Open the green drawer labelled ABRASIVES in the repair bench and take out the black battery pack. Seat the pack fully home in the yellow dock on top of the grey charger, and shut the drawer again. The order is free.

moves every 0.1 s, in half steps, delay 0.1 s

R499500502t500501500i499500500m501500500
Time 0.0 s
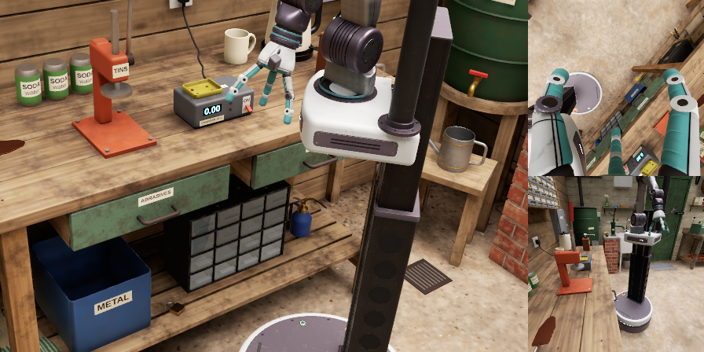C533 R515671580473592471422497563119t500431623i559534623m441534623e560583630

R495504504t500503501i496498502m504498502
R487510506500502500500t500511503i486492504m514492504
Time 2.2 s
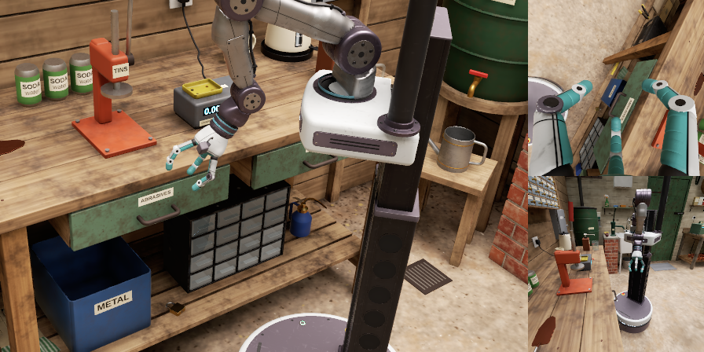C533 R477731603444581481438475575068t500461623i536521623m464521623e499625610

R481580549502506520500t500505500i496497500m504497500
R481580549504506522500t500505500i495497500m505497500
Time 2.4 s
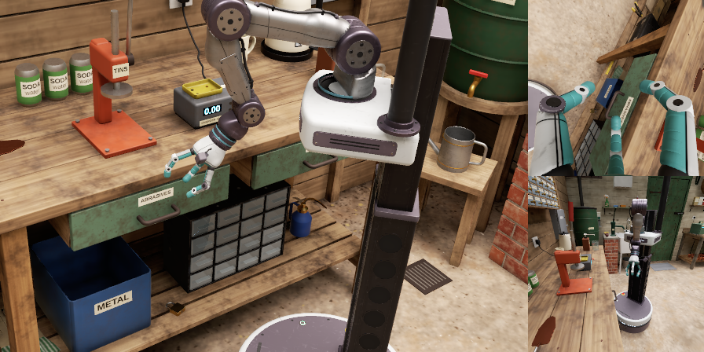C533 R474739607439577483442470576062t500464623i534519623m466519623e494637613

R483580551504506522500t500505500
R483580551506506521500t500505500i495497500m505497500
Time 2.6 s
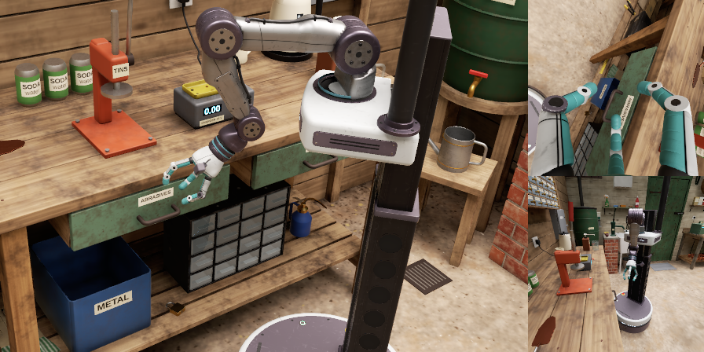C533 R472747612433573485446465576056t500467623i531518623m469518623e491649616

R485578548506506519500t500505500
R484574546506506519500t500505500i495497500m505497500
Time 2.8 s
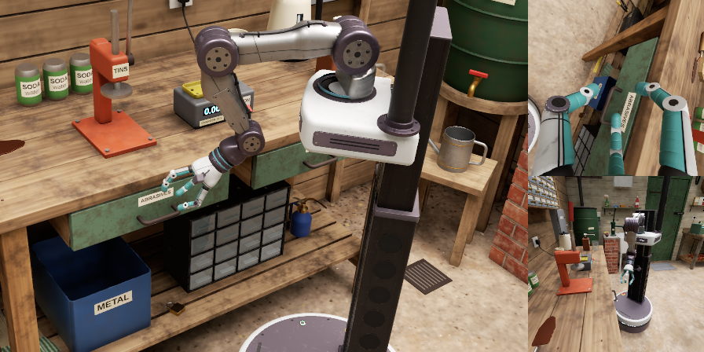C533 R470755616428568488450460577051t500470623i529517623m471517623e490661620

R487564541504506515500t500505500
R490548532503504512500t500504500i496498500m504498500
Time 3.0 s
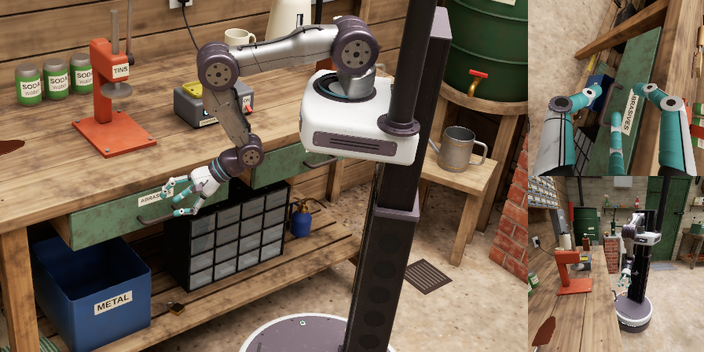C533 R468762621423563491454455577045t500473623i526515623m474515623e491671623

R494534523504504507500i496498500m504498500
R497526518504502507500i496498500m504498500
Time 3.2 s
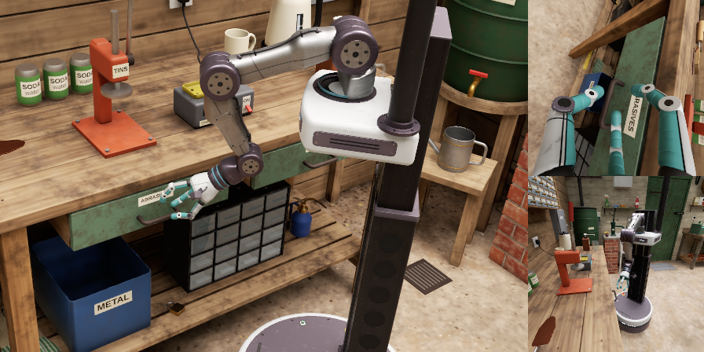C533 R467767623421561493457453577040t500476623i524514623m476514623e492678626

R499516513t500502499i497499499m503499499
Rt500508498i491495497m509495497
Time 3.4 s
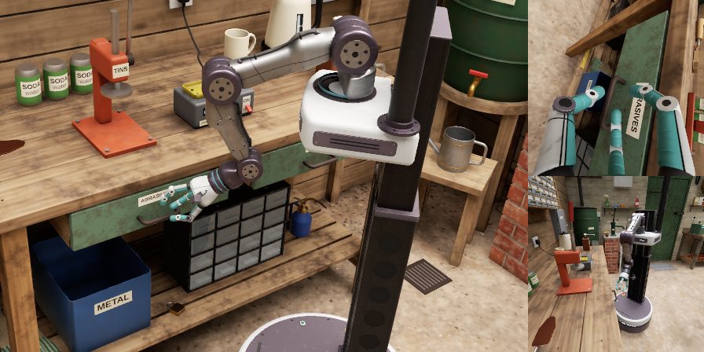C533 R467769625419559494459451577036t500476623i522513623m478513623e493681627

Rt500503499i497498499m503498499
Rt500506498i492496497m508496497
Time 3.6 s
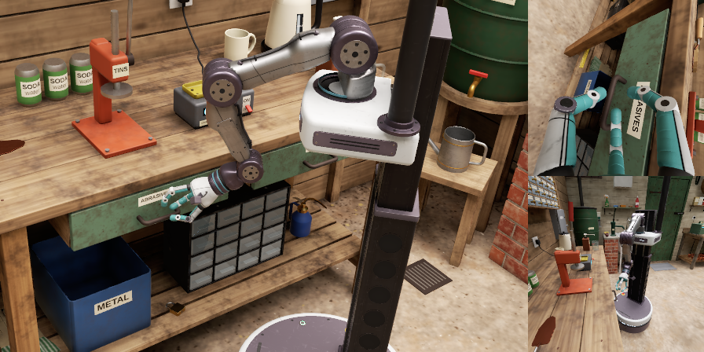C533 R467770625419559494459451577027t500481622i518510622m482510622e494683628

Rt500496502i503502502m497502502
Rt500495502
hold
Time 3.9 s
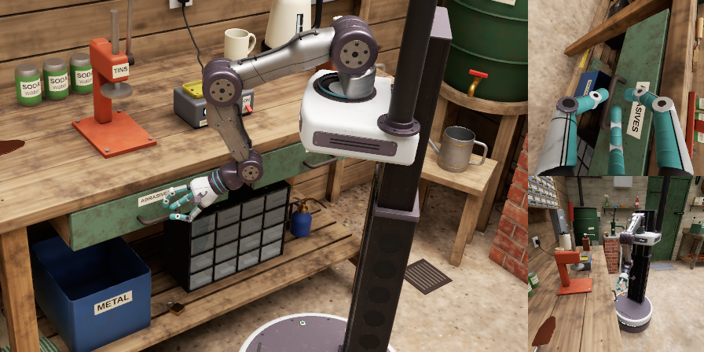C533 R467770625419559494459451577026t500480622i517510622m483510622e494682628

R501498504t500498500
hold
hold
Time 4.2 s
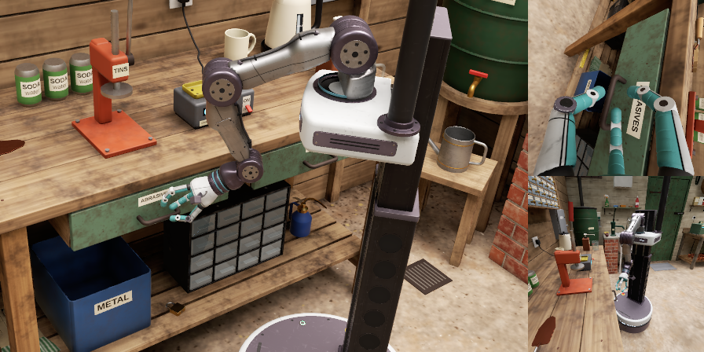C533 R467770625419559494459451577033t500477623i520512623m480512623e494682628

R499502504
R486516508500502500500
R470530513502502501500
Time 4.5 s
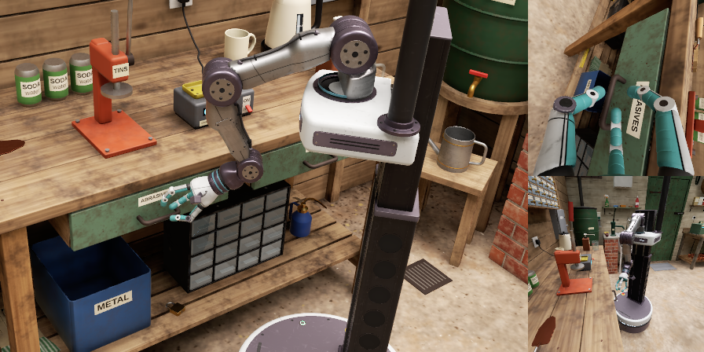C533 R467770625419559494459451577033t500477623i520512623m480512623e494682628

R462538513
R464540512504500499500
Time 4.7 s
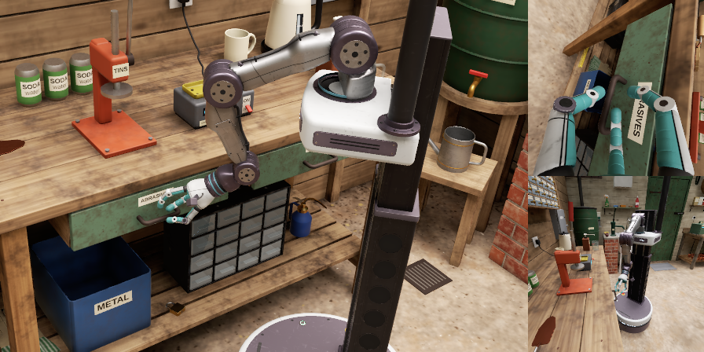C533 R464773626419558495460450577033t500477623i520512623m480512623e494684629

R468536511
R474530512502502499500t500505500i495497500m505497500
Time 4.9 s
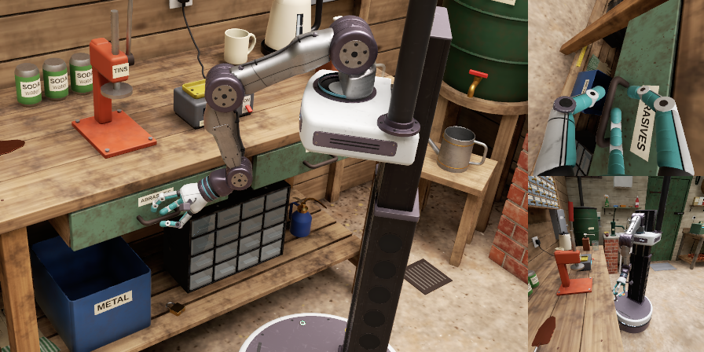C533 R460777627419558496460449576033t500477623i520512623m480512623e495687629

R486518508
R493508504t500505500
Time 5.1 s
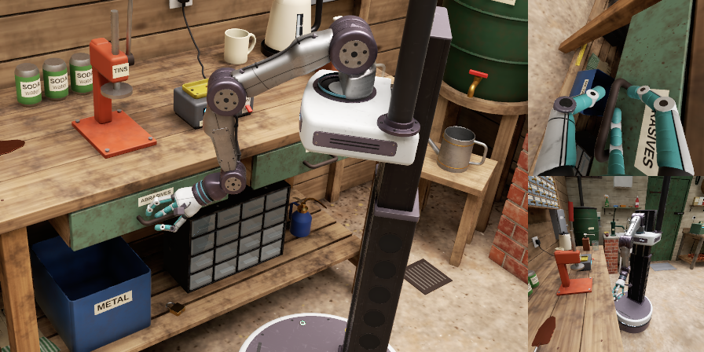C533 R457780628419559497460449576031t500478623i519511623m481511623e497690630

Rt500505500i495497500m505497500
R499500502t500505500
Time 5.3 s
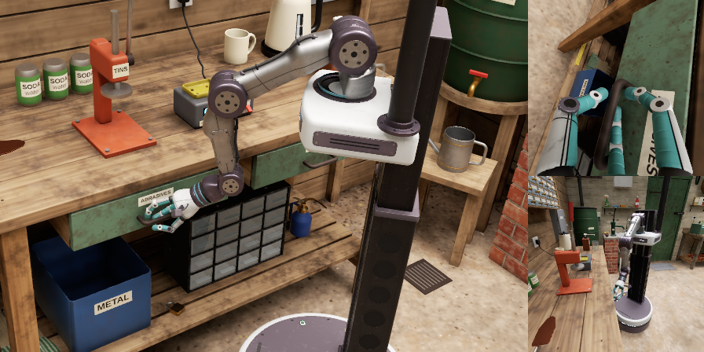C533 R456781628419559497460449576023t500482623i516509623m484509623e497691630

Rt500503499i495497498m505497498
R499500502t500507497i490494495m510494495
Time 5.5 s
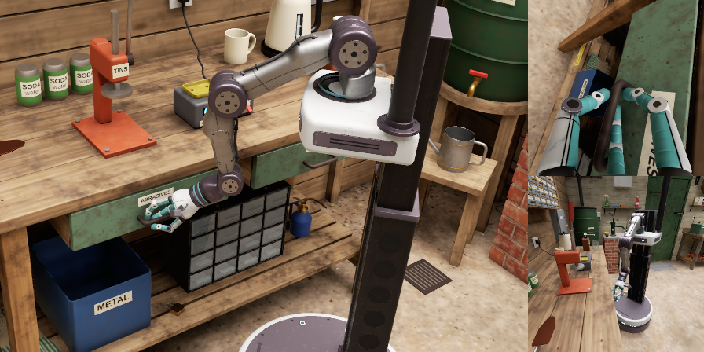C533 R455781628419559497460449576018t500485623i514508623m486508623e497691630

Rt500510495i487493493m513493493
Rt500508496i492495495m508495495
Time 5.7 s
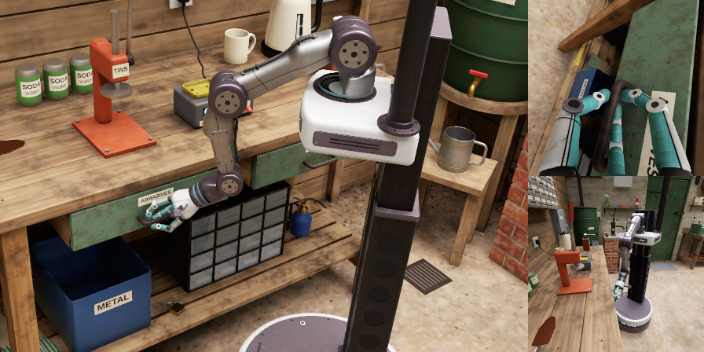C533 R455782628419559497460449576011t500486623i510506622m490506622e497691630

Rt500504498i498499499m500500501
R502498501i498499499
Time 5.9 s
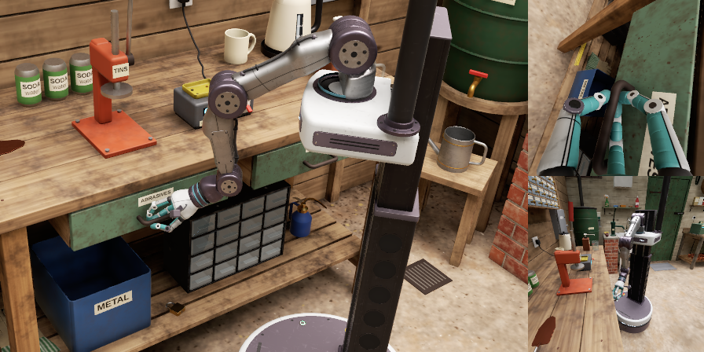C533 R455782628419559497460449576005t500487622i508504621m495503619e497691630

Rt500505498m499500501
Rm501500499
hold
Rt500503499i499499500m499500500
R504496501
Ri499499500
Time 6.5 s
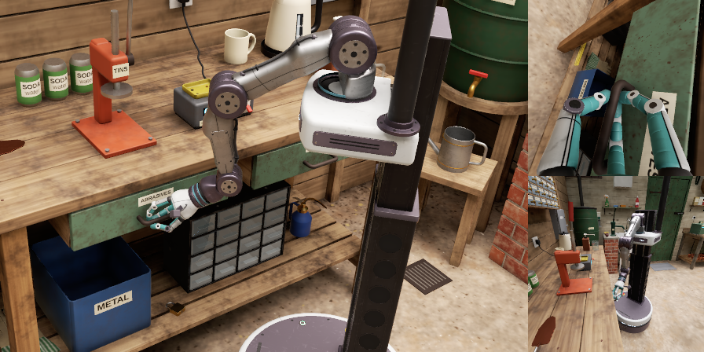C533 R455782628419559497460449576006t500487622i508505621m494503620e497691630

Ri499499500m499501501
Rt500503499i500499500
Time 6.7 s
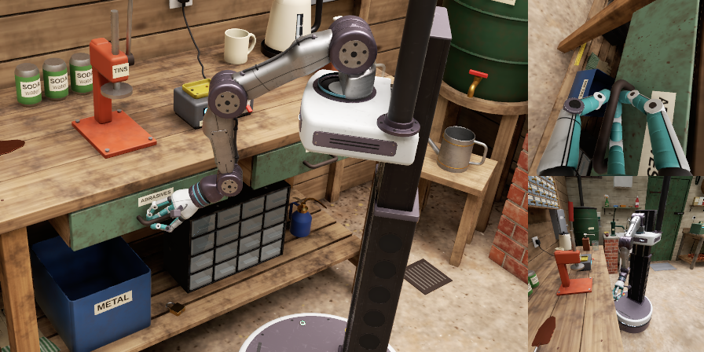C533 R455782628419559497460449576007t500486623i509505622m493504620e497691630

Ri500499500m499501501
R507498496500498500500t500506497i497497497m502499498
R513500488499496498500t500509495i493495495m506496496
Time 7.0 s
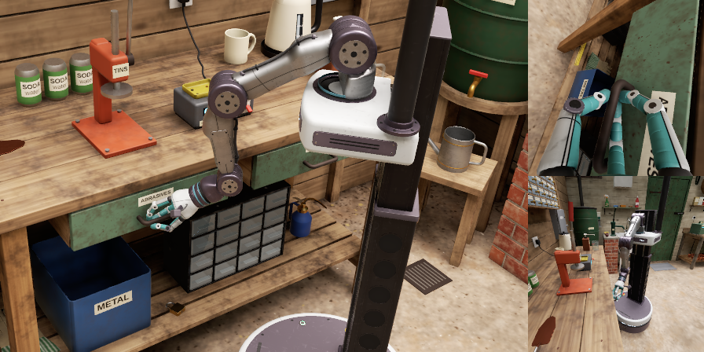C533 R455782628419559497460449576008t500486623i509505622m493504621e497691630

R524500476497494497500t500509495i492494494m507496495
R536500465496494493500i490493494
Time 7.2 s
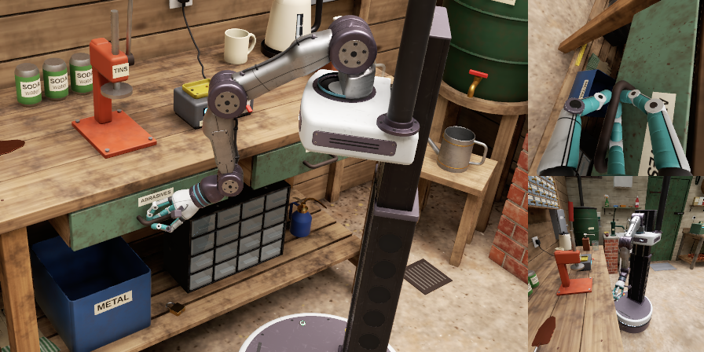C533 R456782628419559496459449576008t500488622i510506622m493504621e497691630

R540500459494494487500i490493494
R539500462492498479500i490493494
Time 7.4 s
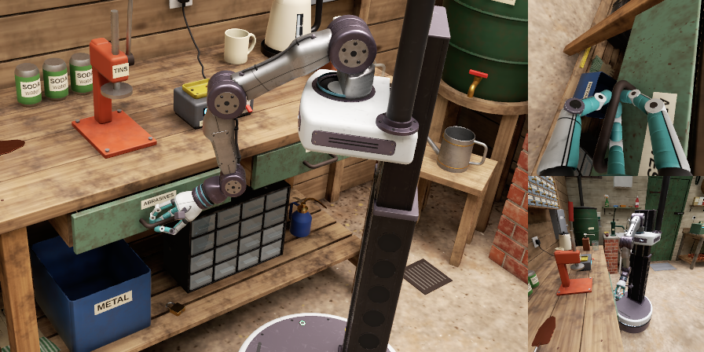C533 R459782624421561494456451576007t500488622i510506622m493504620e497690628

R538500464489500470500i490493494
R536502465489502463500
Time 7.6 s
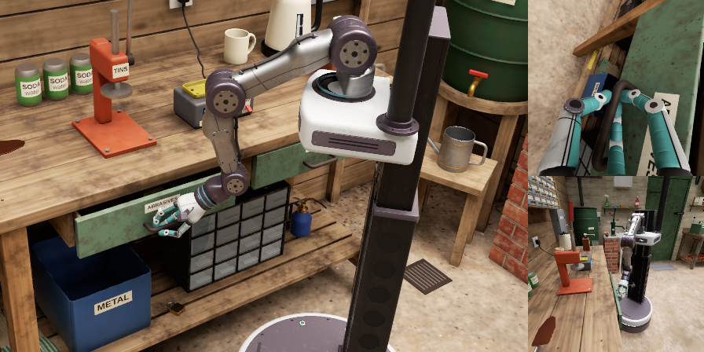C533 R461782621426566492453457577007t500488622i510506622m493504620e496688626

R535500463492502459500
R537500462494502458500
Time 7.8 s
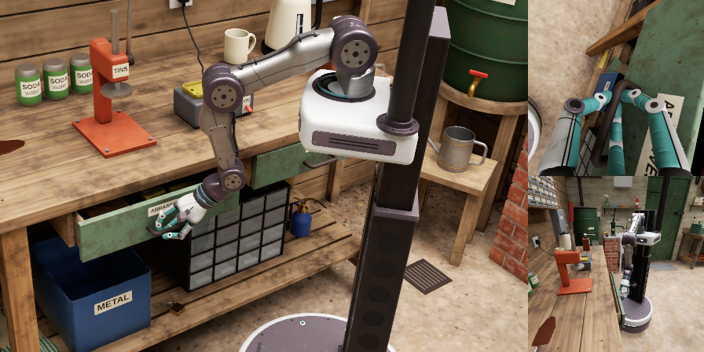C533 R464782617434575490449465579008t500488622i511506622m493504620e495684623

R538500460498502457500
R540500459500500456500
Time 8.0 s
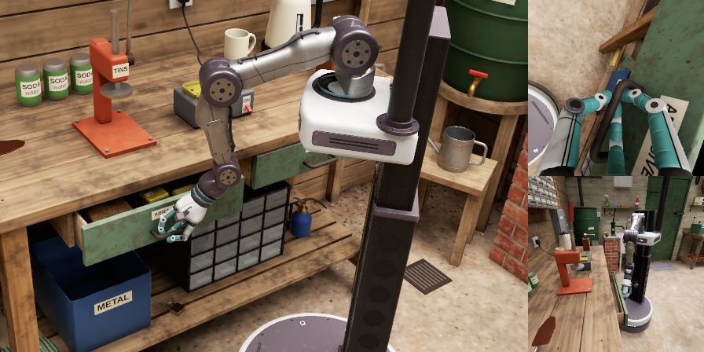C533 R467782614445583490446474580007t500489622i511506622m493504620e493679620

R540498459502500456500t500506498i488492493m508497496
R540496457504502457500m508497496
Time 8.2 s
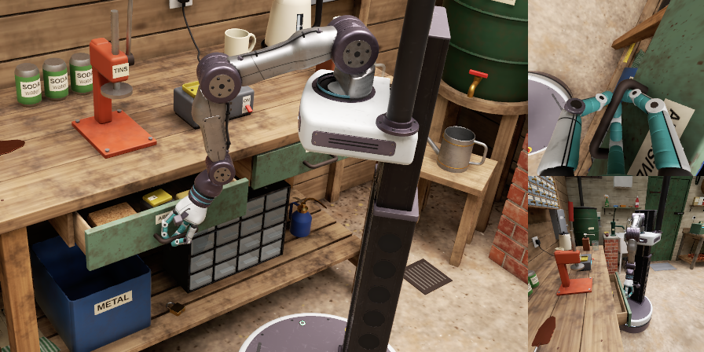C533 R470783610457590490443482580006t500490621i511506622m494503620e493675617

R540494457506502457500m508498496
R541494455509502458500t500505498i487492493m509498496
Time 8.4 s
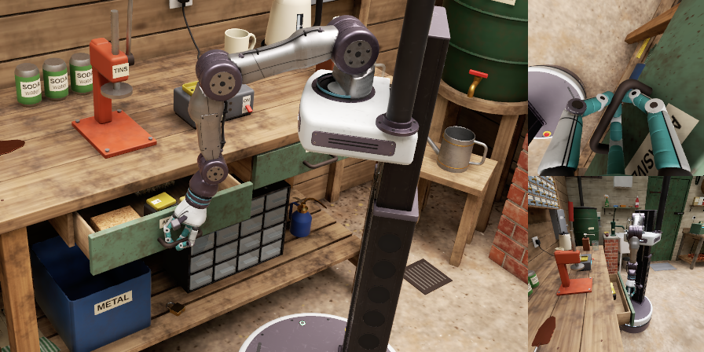C533 R473783607470595491441489580005t500491621i510506622m494503621e493672614

R541492455509502460500i486492492m509497495
R543492454510500464500t500507497i489493494
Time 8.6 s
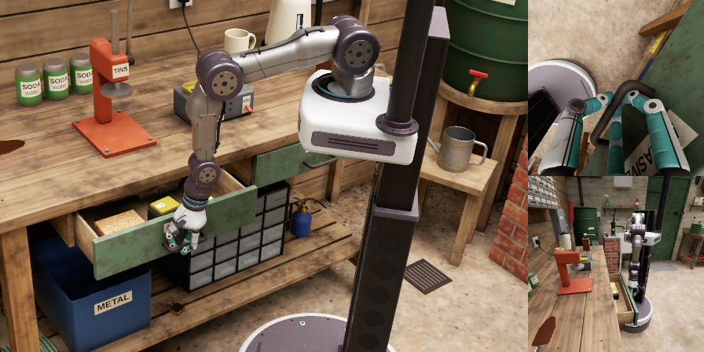C533 R477783603484599494441495580003t500491622i508505622m494503621e493670610

R548492449509500473500t500508496m509495494
R555492438506500484500i490494494
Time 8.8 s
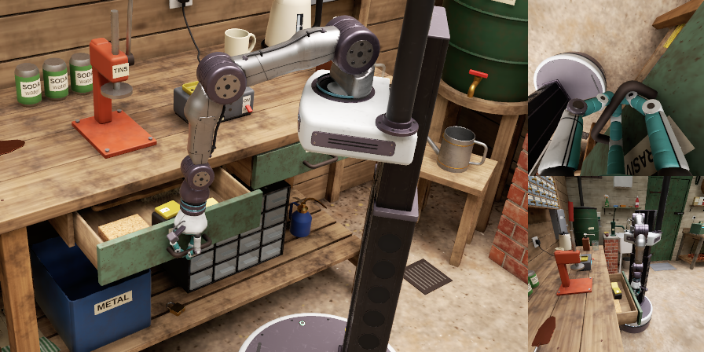C533 R480783598495600498441499580002t500491622i507504621m494503621e495670606

R558492433
R553492439t500508496
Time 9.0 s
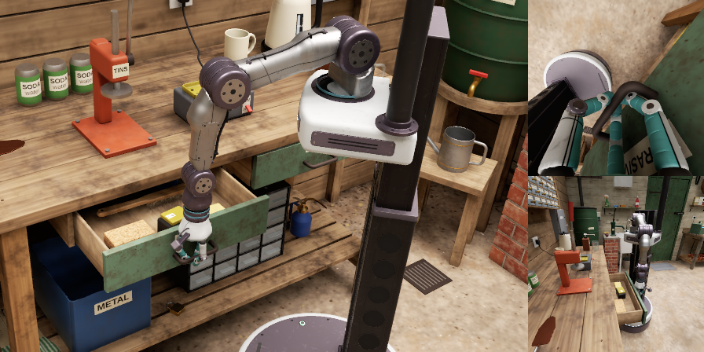C533 R485783592499600499441500581002t500491622i506504621m494503622e497670601

R544492452
R535492463
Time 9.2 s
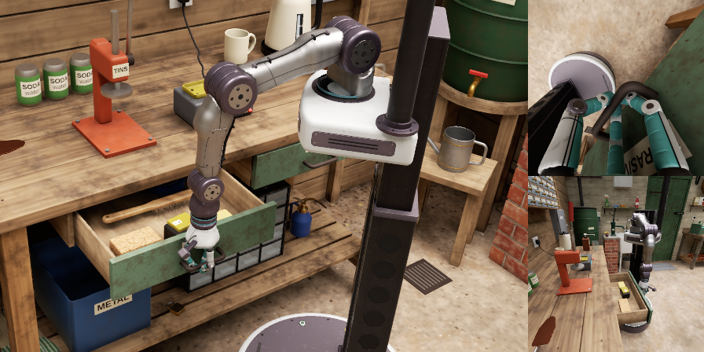C533 R489783587499600499441500581002t500491622i506504621m494503622e500669595

R524492476
hold
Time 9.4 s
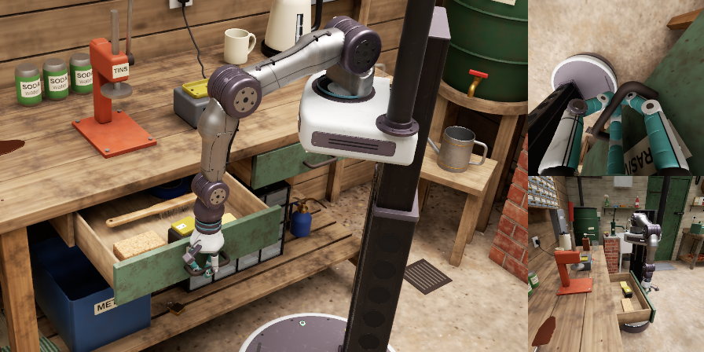C533 R492783583499600499441500581002t500491622i506504621m494503622e502669592

R512492497
hold
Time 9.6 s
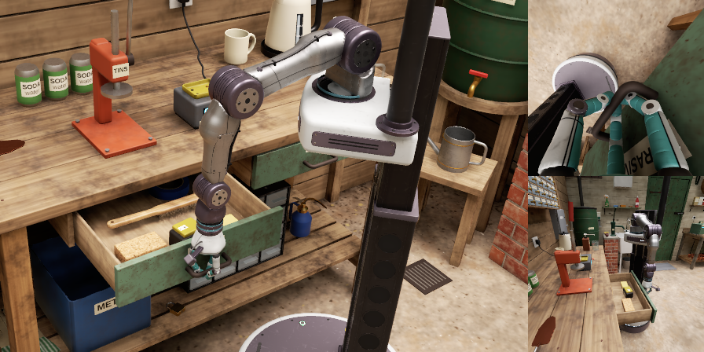C533 R492783583499600499441500581002t500491622i506504621m494503622e503669591

hold
R510494499
R511494501t500503498i495497497m504498497
R513494502t500494500i505503500m495503500
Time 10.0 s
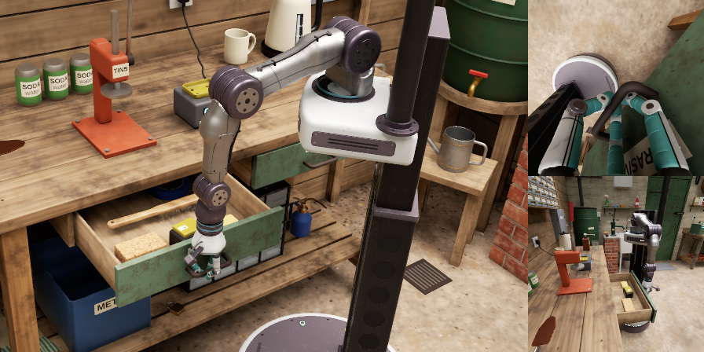C533 R492783583499600499441500581001t500491622i506504621m494503622e503669591

R516492504t500489501i511507501m488507501
R516488504t500488501i511507501m488507501
